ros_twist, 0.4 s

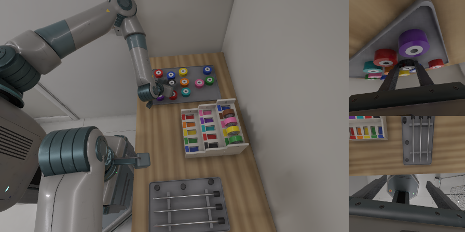R 442 -5 1061, 0 0 -100, 0 -100 0, 128. L 492 538 821, 26 72 -64, -94 34 0, 49. Base. Camera 600 -58 1556, -8 47 -88, 99 11 -3

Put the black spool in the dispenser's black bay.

right_twist: {linear: {x: 0.000, y: 0.000, z: 0.000}, angular: {x: 0.00, y: 0.00, z: 0.00}}
right_gripper: {position: 0.128}
left_twist: {linear: {x: 0.038, y: -0.055, z: 0.113}, angular: {x: -0.40, y: 0.03, z: 0.11}}
left_gripper: {position: 0.045}
cmd_vel: {linear: {x: 0.000, y: 0.000}, angular: {z: 0.000}}
